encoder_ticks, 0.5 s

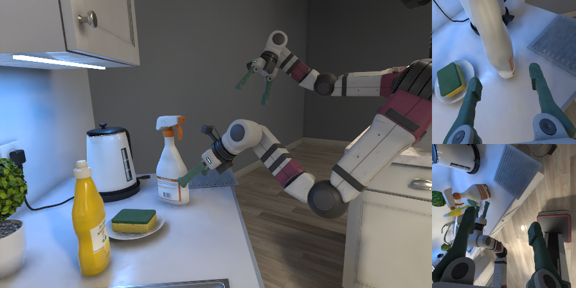R joints 84 11 52 -134 107 -113, 569 28 311, 21 49 -85, -49 -70 -52, 100. L joints 25 20 104 9 -79 17, 588 335 98, 76 9 -64, 12 -99 0, 91. Torso joints 801. Camera 77 897 365, 59 -78 -23, -80 -60 -4
3004,2174,2639,518,3262,759,100,2334,2279,3232,2150,1147,2243,91,801

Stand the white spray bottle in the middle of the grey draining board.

3004,2174,2639,518,3263,759,100,2444,2268,2960,2150,1304,2211,51,801
